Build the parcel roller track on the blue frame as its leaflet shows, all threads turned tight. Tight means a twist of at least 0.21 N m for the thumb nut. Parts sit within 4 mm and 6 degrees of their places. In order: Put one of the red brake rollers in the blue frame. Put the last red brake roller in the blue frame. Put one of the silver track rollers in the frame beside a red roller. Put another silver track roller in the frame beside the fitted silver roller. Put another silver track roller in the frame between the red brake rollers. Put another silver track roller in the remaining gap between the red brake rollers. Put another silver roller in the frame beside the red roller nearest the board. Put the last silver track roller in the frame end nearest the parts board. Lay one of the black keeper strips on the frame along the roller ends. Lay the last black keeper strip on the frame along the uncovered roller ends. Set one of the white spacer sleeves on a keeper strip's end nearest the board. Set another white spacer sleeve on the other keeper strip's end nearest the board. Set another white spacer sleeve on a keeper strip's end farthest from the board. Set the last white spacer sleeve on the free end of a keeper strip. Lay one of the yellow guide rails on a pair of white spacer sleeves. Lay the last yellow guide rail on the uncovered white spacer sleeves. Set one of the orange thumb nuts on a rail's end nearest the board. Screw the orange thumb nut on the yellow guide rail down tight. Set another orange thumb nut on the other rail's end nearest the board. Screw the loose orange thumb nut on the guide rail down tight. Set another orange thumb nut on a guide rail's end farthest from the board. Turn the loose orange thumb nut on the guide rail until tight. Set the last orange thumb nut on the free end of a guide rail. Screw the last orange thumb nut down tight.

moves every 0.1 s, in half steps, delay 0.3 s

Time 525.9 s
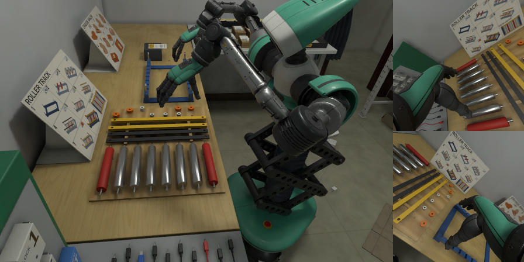C538 R499617530501600500403501477096t515488623i521606624m504606625r487607622l472604602e568588606 L492610434500600501597500523096t515512623i521394624m504394625r487393622l472396602e566597379

hold
Rm500498500
Ri498500500m500481499r500489501l500498501
Ri496500500m500456485r500458494l502476507
Ri495500500m502444462r502436467l506446496
Rm502457456r503448447l507438468
Ri498500500m502481468r502476454l504461454
Rm501495486r501496475l502487462
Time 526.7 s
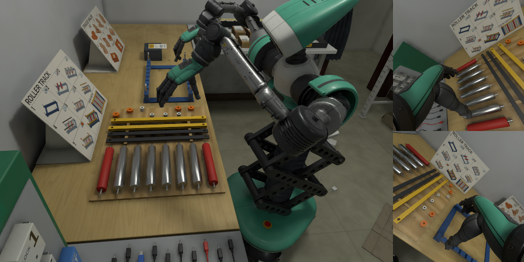C538 R499617530501600500403501477087t515488623i518605624m504574618r487579621l473591608e568588606 L492610434500600501597500523096t515512623i521394624m504394625r487393622l472396602e566597379

Rm500499493r500500493l500501484
Rm500500495l501500495
Rr500500498 B501504500
Rl501500498 B504515501
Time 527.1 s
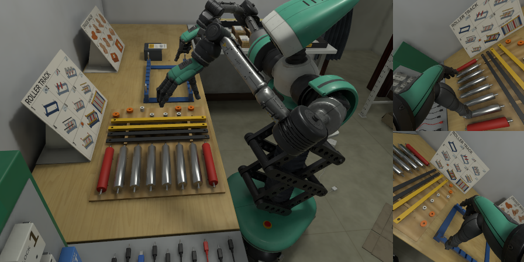C538 R499617530501600500403501477072t515488623i516605624m506543579r490540569l478539563e568588606 L492610434500600501597500523096t515512623i521394624m504394625r487393622l472396602e566597379

B509530503
Rl500500499 B513543505
B515552505
R500498492 B515555505
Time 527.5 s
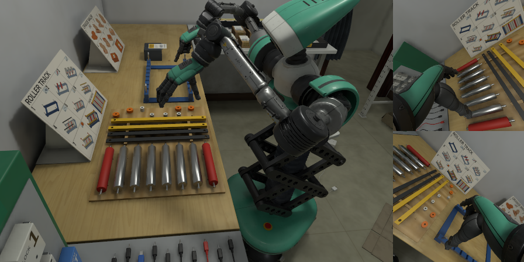C538 R499617527501600499403500477072t515488623i516605624m506544574r490540566l479539560e567588603 L492609432500600500597500523096t515512623i521394624m504394625r487393622l472396602e566597376

B514553505
L503496506 B513546505
B510536503
B506522502
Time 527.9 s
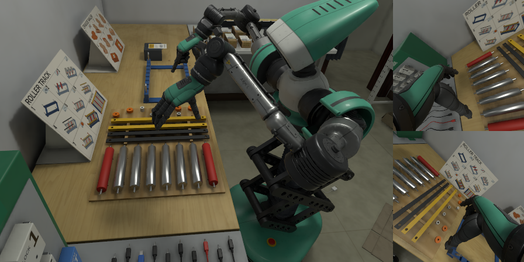C538 R497617500501600500403501476072t515488623i516605624m506544574r490540566l479539560e565588580 L492610404500600501597499525096t515512623i521394624m504394625r487393622l472396602e566597354

hold
hold
hold
hold
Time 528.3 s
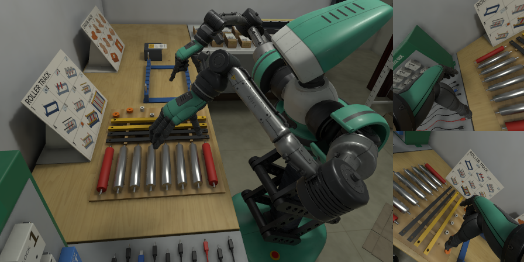C538 R497617484501600501403501475072t515488623i516605624m506544574r490540566l479539560e564588563 L492610388500600501597499526096t515512623i521394624m504394625r487393622l472396602e567597336

hold
hold
hold
hold
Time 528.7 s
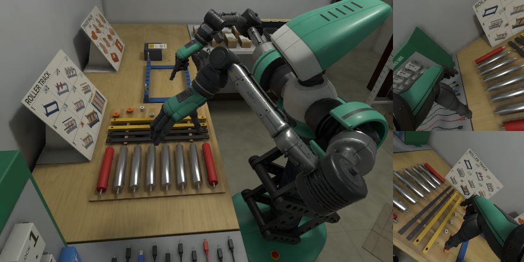C538 R497617486501600500403501475072t515488623i516605624m506544574r490540566l479539560e564588563 L492610390500600501597500526096t515512623i521394624m504394625r487393622l472396602e567597337

hold
hold
hold
Re483522503
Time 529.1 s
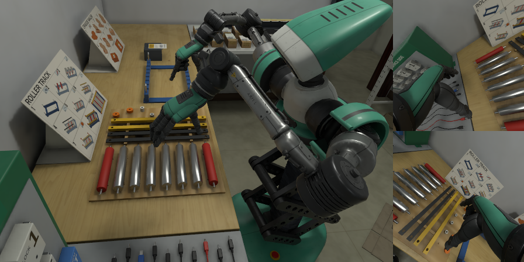C538 R497617486501600500403501475072t515488623i516605624m506544574r490540566l479539560e563588563 L492610390500600501597500526096t515512623i521394624m504394625r487393622l472396602e568597336

Re473536505
Re475536504
Re479530502
Re480526501
